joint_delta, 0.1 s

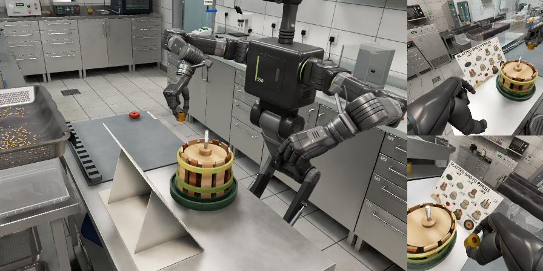R joints 100 33 -93 105 68 -65 74, 502 -28 253, -3 21 -98, 99 16 0, 16, tips 16 25 124, 16 65 126, 7 46 63, -10 43 56, -22 42 51. L joints 87 71 -70 63 120 -83 -23, 481 462 292, -18 -39 -91, -91 42 0, 43, tips 15 -7 124, 15 -87 125, 6 -44 74, -10 -40 66, -22 -39 60. Torso joints 369. Base. Camera 1166 912 741, -57 -69 -45, -78 62 5

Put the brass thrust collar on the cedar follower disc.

R516395516432522483503485t502522494i503478493m500499501r500500500l501500500 L501501500501500500501499t500500500m500500500r500500499l500500500 B500500500
